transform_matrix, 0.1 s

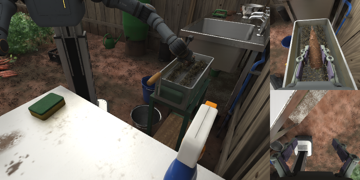R 619 -250 872, 0 0 -100, 0 -100 0, 106. L 265 722 872, -52 62 -59, 77 64 1, 35. Camera 1052 259 1280, -79 14 -60, 16 99 1
right matrix: 1.000 0.000 -0.002 0.619 0.000 -1.000 -0.001 -0.250 -0.002 0.001 -1.000 0.872; gripper: 0.106
left matrix: -0.382 0.767 -0.516 0.265 0.449 0.642 0.622 0.722 0.808 0.006 -0.589 0.872; gripper: 0.035

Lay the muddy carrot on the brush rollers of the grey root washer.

right matrix: 1.000 0.000 -0.001 0.619 0.000 -1.000 0.000 -0.250 -0.001 0.000 -1.000 0.872
left matrix: -0.374 0.772 -0.514 0.271 0.448 0.635 0.629 0.716 0.812 0.005 -0.583 0.840; gripper: 0.026
